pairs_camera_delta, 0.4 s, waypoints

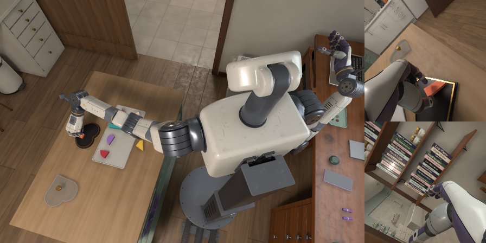R 602 -334 950, -69 -69 24, 73 -63 28, 96, tips 15 -12 123, 21 106 124, 4 106 125, -13 107 122, -28 104 102. L -552 54 1215, -2 45 89, 43 -80 41, 17, tips 15 -25 124, 15 -69 125, 6 -44 74, -10 -41 66, -22 -40 58. Base. Camera 1164, 1 -45 -90

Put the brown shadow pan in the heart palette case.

R: position x=+1 y=+0 z=+0 | L: position x=+54 y=-32 z=+5 rotation rx=+4.9 ry=+5.0 rz=+24.2 grip=+5 thumb thumb_x=+0 thumb_y=+4 thumb_z=+0 index index_x=-1 index_y=-4 index_z=+0 middle middle_x=+0 middle_y=+0 middle_z=+1 ring ring_x=+0 ring_y=+0 ring_z=+0 little little_x=+0 little_y=+1 little_z=+1 | base forward=+0 left=+0 turn_left=+0.0
